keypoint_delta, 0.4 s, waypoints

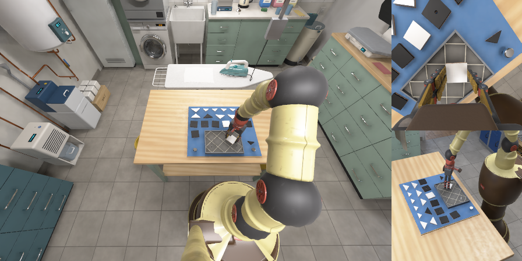R 257 851 450, 2 100 1, 75 -1 -66, 57. Base. Camera 1806, 0 86 51, 100 0 0

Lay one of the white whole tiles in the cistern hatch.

R488509497505499499492500499 B500500500
